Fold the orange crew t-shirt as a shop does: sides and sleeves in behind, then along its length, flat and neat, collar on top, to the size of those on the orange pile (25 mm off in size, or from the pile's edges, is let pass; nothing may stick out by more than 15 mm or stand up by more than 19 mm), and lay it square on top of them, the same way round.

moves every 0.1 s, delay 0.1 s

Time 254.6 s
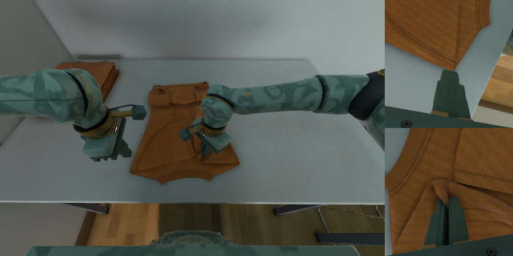C555 R515616308490599490435501576004e591546303 L460593296508600501508500400000e385534280 E500554

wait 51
R502490502501499500500e501490501
R503481505501497500500
R504477506500497500500
R505477506500496500500
R509477511500493500500
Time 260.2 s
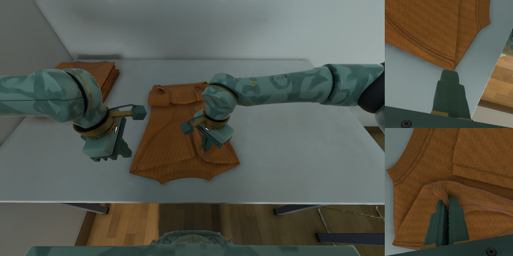C555 R516607311490599491431500573003e592540304 L460593296508600501508500400000e385534280 E500554

R511477515500490500500
R513477518500489500500
R514478519500488500500
R514478519500488500500
R514481518500488500500
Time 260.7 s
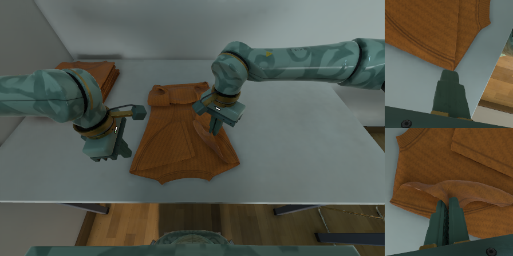C555 R523596320492599489418500558003e595531302 L460593296508600501508500400000e385534280 E500554

R516493517500489500500
R518507516500490500500
R519516515500491499500
R519517514501492499500
R518516514501492500500
